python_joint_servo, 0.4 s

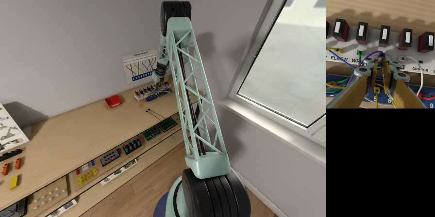R joints 28 54 85 26 24 -49, 947 -414 55, 37 0 -93, 0 -100 -1, 11. Torso joints 166. Base. Camera 46 160 752, 59 -44 -68, -60 -80 0
arm.servo_j([0.483, 0.938, 1.482, 0.445, 0.421, -0.861])
arm.gripper.move(0.011)
torso.move(0.166)
base.move(0.000, 0.000, 0.000)

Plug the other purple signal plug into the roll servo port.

arm.servo_j([0.482, 0.953, 1.478, 0.444, 0.416, -0.860])
arm.gripper.move(0.000)
